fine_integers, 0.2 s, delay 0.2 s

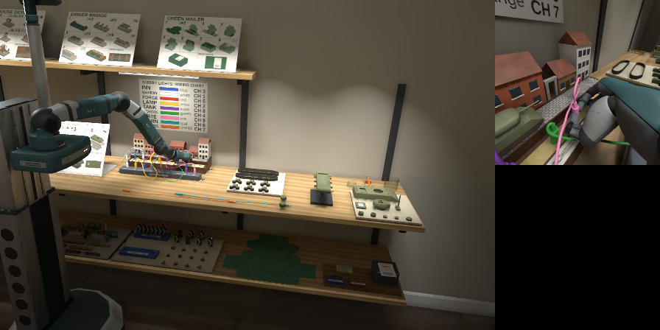R 431 651 46, -16 63 -76, 94 32 7, 1, tips 20 35 106, 19 57 107, 7 45 63. Base. Camera 1079 -1374 822, -12 93 -35, 99 15 4
43066,65118,4550,-14510,-20865,-6161,149,2031,3466,10634,1898,5740,10728,662,4490,6316,0,0,0

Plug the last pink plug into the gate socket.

43123,65057,3270,-14515,-20875,-6086,20,1998,5375,9538,2171,4163,9752,664,4488,6326,0,0,0
